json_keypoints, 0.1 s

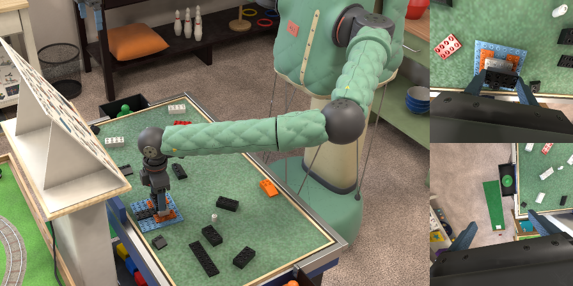R 775 -411 369, 0 0 -100, 0 100 0, 110. L 912 213 78, 0 0 -100, 25 97 0, 62. Base. Camera 1489 1254 1198, -48 -63 -61, -80 60 1
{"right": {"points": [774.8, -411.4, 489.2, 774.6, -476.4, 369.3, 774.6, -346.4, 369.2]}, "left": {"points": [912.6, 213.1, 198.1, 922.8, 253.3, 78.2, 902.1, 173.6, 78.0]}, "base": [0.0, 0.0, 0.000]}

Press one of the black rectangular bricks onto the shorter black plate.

{"right": {"points": [774.7, -411.0, 489.7, 774.4, -476.1, 369.7, 774.3, -346.1, 369.7]}, "left": {"points": [928.2, 201.6, 188.0, 936.6, 236.9, 68.0, 920.0, 166.5, 68.0]}, "base": [-0.1, 0.0, 0.000]}
